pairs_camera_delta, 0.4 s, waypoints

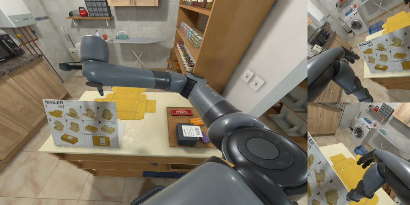R -254 -78 491, -15 70 70, -39 -69 61, 79, tips 17 -1 124, 28 94 125, 6 95 125, -17 94 121. L -489 86 272, 0 71 71, 44 64 -63, 96, tips 17 13 122, 29 -106 123, 6 -107 125, -18 -107 121. Base. Head -26 45. Camera 1502, 0 -71 -71

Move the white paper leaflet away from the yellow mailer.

R: position x=-95 y=+11 z=+10 rotation rx=-5.5 ry=+5.9 rz=+15.3 grip=-24 thumb thumb_x=+0 thumb_y=+11 thumb_z=+0 index index_x=-1 index_y=-12 index_z=+0 middle middle_x=+0 middle_y=-13 middle_z=+0 ring ring_x=+1 ring_y=-13 ring_z=+0 | L: position x=+1 y=+0 z=-1 rotation rx=+0.1 ry=+0.0 rz=+0.0 | base forward=+0 left=+0 turn_left=+0.0 | head pan=+0.1 tilt=+0.0
